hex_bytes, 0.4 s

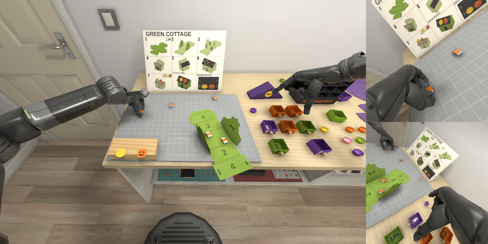R 364 311 365, -13 99 -7, -50 0 87, 72, tips 15 -12 123, 15 106 124, 6 44 75, -10 40 66, -21 39 60. L -200 470 477, 7 100 0, -6 0 -100, 26, tips 15 -18 124, 15 -75 125, 6 -44 74, -10 -40 66, -21 -39 59. Base. Head 0 45. Camera 492, 0 76 65, 100 0 0

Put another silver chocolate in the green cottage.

800800800800800800401800800800800800800800800800800800800800800800800800800800800800D778027D4801801838801800800800800800800800800800800800800800800
